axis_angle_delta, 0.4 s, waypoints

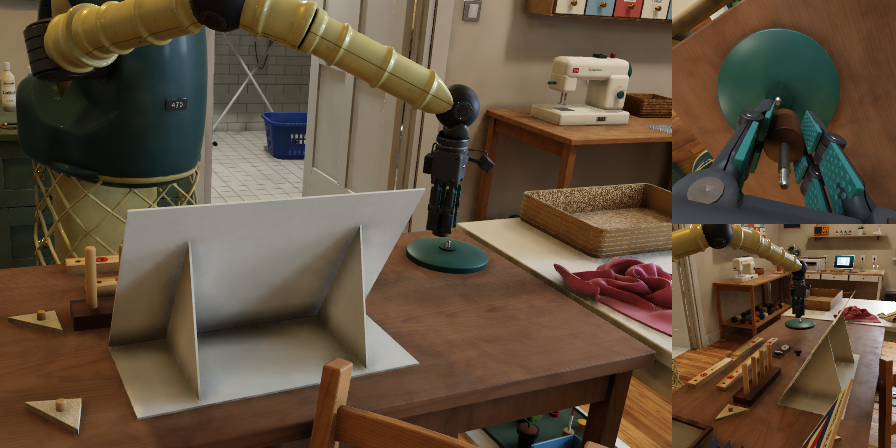R 868 184 83, 0 0 -100, 41 -91 0, 31. Camera 1692 -1021 567, -64 69 -33, 71 70 8

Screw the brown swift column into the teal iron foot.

position: 0.9 1.7 -0.8; rotation: -0.03 -0.88 -0.48 0.1; gripper: 2.1
